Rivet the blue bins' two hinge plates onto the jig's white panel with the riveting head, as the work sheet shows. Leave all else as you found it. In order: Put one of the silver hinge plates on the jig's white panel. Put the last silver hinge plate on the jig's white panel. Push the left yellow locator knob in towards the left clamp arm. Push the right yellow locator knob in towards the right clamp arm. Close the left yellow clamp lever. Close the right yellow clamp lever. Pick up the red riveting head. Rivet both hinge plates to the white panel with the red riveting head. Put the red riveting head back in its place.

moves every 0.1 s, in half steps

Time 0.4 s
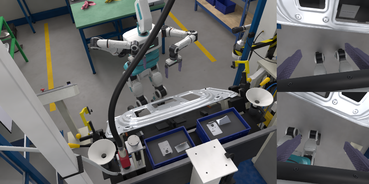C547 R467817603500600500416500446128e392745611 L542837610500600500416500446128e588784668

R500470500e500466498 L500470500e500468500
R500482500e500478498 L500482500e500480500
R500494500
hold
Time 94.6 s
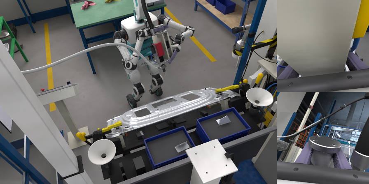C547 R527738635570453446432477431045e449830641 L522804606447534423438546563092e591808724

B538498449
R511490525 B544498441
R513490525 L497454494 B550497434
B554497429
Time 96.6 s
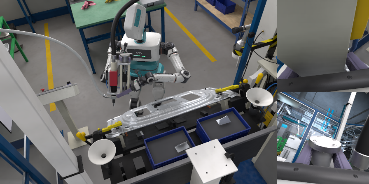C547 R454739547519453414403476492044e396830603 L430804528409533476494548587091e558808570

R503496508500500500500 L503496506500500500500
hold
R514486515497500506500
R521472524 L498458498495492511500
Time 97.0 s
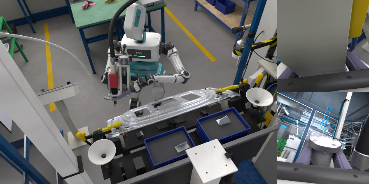C547 R451741545517454413402482491044e397833605 L431808529410537479499547588090e558809570

hold
hold
hold
hold
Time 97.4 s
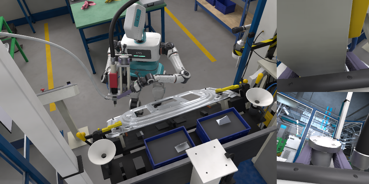C547 R451741545517454413402481491044e397833605 L431808529409537479499547588090e558809570

hold
R511478523493496511500 L495466491495486507500
R501482522491490509500 L492470481493480507500
R491488523489486507500 L489476473491476505500
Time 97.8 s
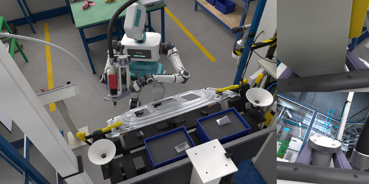C547 R449742545521452415403482486044e393835607 L430809527411538473495549587090e557808569

R485488526487482508500 L490476469488474503500
R483488526487482508500 L492474467488472503500
R483488526487482508500 L492472467489470505500
R483490526487482508500 L492472465489470505500
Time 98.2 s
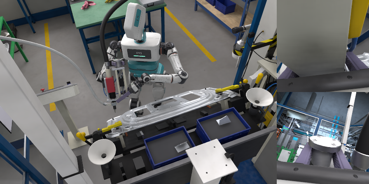C547 R441745545531445423405485472044e382841619 L428812521418539459484554583090e553808568

R481490526487482508500 L492472465489470505500
R479490527487482508500 L494472464487470506500
R479490527487482508500 L496470466489470505500
R485486526487486508500 L499468470489472507500
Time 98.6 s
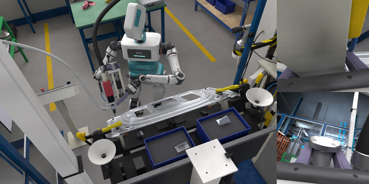C547 R433749544540439431410486459044e372843630 L426814515426540446476559577090e547809567

R493482527489490509500 L499464474489474509500
R503478530
L505458487
hold
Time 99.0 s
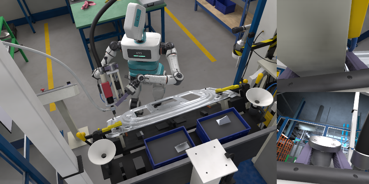C547 R431750545542438433411486457044e369842633 L425815514428540443474561575090e545810567

hold
hold
hold
hold
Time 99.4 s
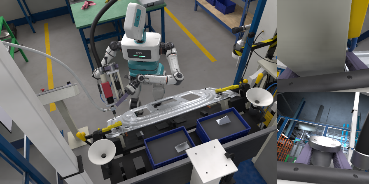C547 R431750544542438433411486457044e369843633 L425815514428540443474561575090e545810567

hold
hold
hold
R500476518491500511500 L493460475493484513500
R491482505489500513500 L483462458491482513500
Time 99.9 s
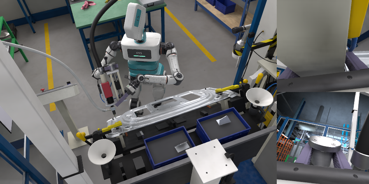C547 R431750544542438434411486456044e369842633 L425815513428539443474561575090e544810567

R485496494489500513500 L480476448491482513500
R491510491491500511500 L486488445491482513500
R504518496 L499498452
R516518500493502511500 L508500461
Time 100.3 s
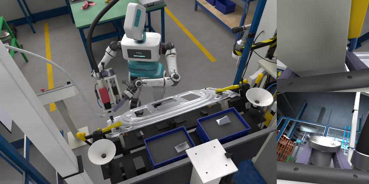C547 R426757537544437436412484455044e368842635 L420821504428538442473562573090e539812567

R521516504 L514498464
R519514504 L514496464
R515512504 L512492464
R513506507 L509488469
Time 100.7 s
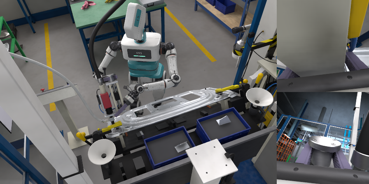C547 R429765532545437437413483455044e371845634 L422829499428537441472562573091e539815568

R512492517 L507474477
hold
R509474527
L506456485
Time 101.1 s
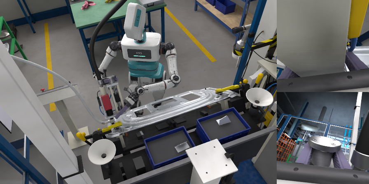C547 R429767531545438436413483455044e372846634 L422831498428537441472562573091e539816568

hold
hold
hold
hold
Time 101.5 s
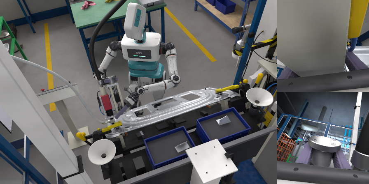C547 R429767530545438436413483454044e372846634 L422832498428537441472562573091e539816568

hold
hold
R506482521 L508466481e490506501
R506490517494504505500 L510472479495484507500e488506501
L512470479
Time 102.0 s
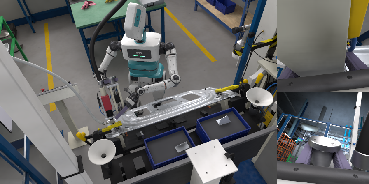C547 R429769530545437436413484454044e372846634 L422833498428538441472562574091e540815568

L508462483
hold
R507476525
hold
hold
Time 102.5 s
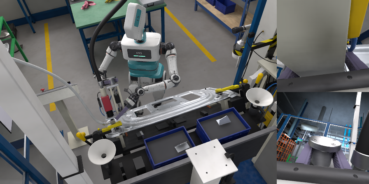C547 R429769529545437436412484454044e373846634 L423834497428538441472562574091e540815568

R509478523 L508460483
R508482521 L510462481
R510488515 L510466479
R509496511 L510468479
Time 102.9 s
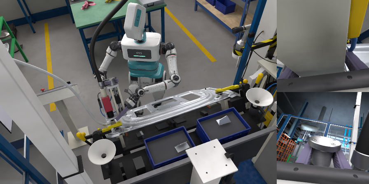C547 R430770529545437436413484454044e373847634 L423834497428538441472562574091e540816568

R509502507 L508468479495486507500
R508508503 L507472477
R508510501 L507472475
hold
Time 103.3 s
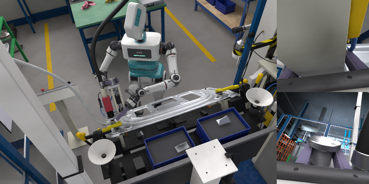C547 R431770529545437437413483455044e374847634 L423835497427537442473562574091e540816568

R502508498
hold
hold
hold
hold
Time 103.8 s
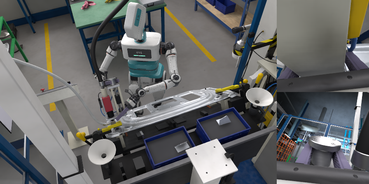C547 R431770529545437437413482455044e374847633 L423835497427537442473562574091e540816568

R496482517 L505456487
R489460531498504502500 L504442498496482504500
R490454539496500500500 L509442505496482502500
R495458545494500499500 L517444504494480503500
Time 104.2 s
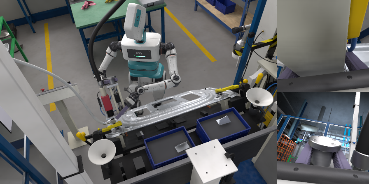C547 R428768531544437436413486453044e372847635 L424833499430540441473562574091e540815568

R500470538494500499500 L520456500496480502500
R499476528496498500500 L519462492496480502500
R501476526494500503500 L515462488
hold
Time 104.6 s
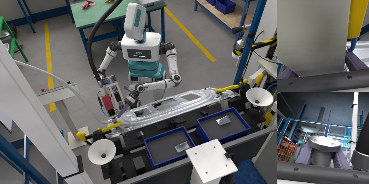C547 R427768532544436436413489451044e372847636 L426833501433543440473562574091e541815568

hold
hold
hold
hold
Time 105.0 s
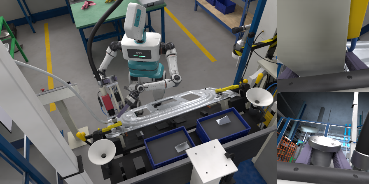C547 R427768532544436436413489451044e372847636 L426833501433543440473562574091e541815568

hold
hold
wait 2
R509480523 L510462479
R512484521491504507500 L513466474491484509500
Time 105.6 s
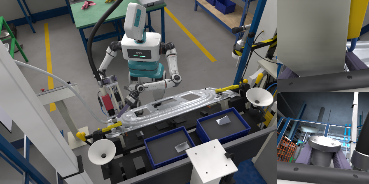C547 R428768532544436436413489452044e372847636 L426833501432543440473562574091e541815568

R512484521 L513466476
hold
hold
hold
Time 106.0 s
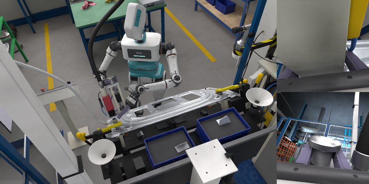C547 R429769531544436437413488452044e373848636 L426834500432542440473562573091e542816569

L508460485
hold
R505476524 L508460483
R504478522 L508462481
R506486515 L510466481
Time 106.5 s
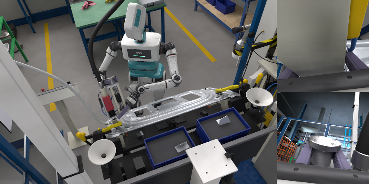C547 R429770531544436437413488451044e373848636 L426835500432542440473562573091e542816569

R507496511 L510470479
R509500507494504505500 L510470479
R508508501 L509472477
R504508500 L509472475
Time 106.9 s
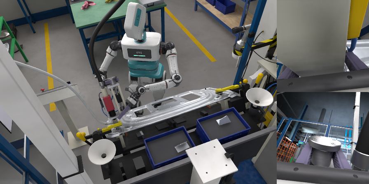C547 R430770531545435438414487451044e374848635 L427835500431541440473562573091e542816569

hold
R500508498
hold
hold
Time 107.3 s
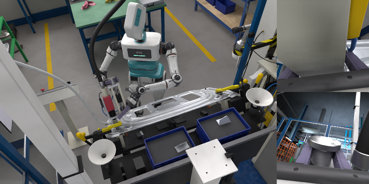C547 R430770531545435438414487451044e374848635 L427835500431541440473562573091e542817569

hold
hold
hold
hold
R489482511498504502500 L504458485496482502500
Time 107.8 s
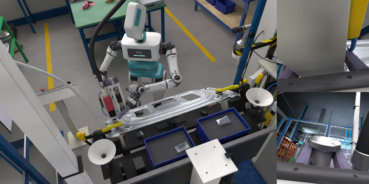C547 R430770531545436438414487451044e374848635 L427835499431541440473562573091e542817569

R481460524500502500500 L501444494
R486456532 L502442496496482504500
hold
R505468530
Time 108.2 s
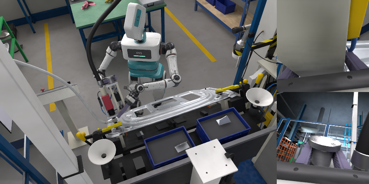C547 R427768532543436437413490451044e372847636 L426833501433544440474562574091e541815568

hold
hold
hold
hold
